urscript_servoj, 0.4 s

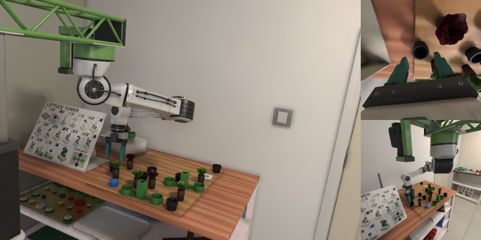R joints 45 79 -110 126 -101 84 67, 579 83 81, -17 -4 -98, 26 -97 -1, 61. Torso joints 498. Base. Camera -458 -707 570, 89 40 -21, 43 -90 10
servoj([0.7937, 1.3850, -1.9166, 2.1905, -1.7621, 1.4668, 1.1747])
rq_move(90)
set_torso([0.498])
set_base([0.000, 0.000, 0.0000])

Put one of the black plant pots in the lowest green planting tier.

servoj([0.7926, 1.3494, -1.9723, 2.1518, -1.8181, 1.4343, 1.1566])
set_base([0.000, 0.000, -0.0001])
